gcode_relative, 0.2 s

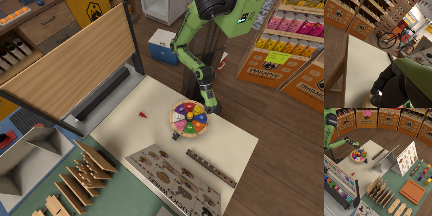R 331 -196 74, 12 -9 -99, 99 5 11, 2, tips 15 38 124, 24 53 125, 5 56 125, -10 43 56. Base. Camera 630 -526 849, -46 9 -89, 31 95 -6

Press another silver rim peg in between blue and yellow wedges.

G91 G1 X0.1 Y0.2 Z-6.1 A0.1 B0.2 C0.1 S0.0
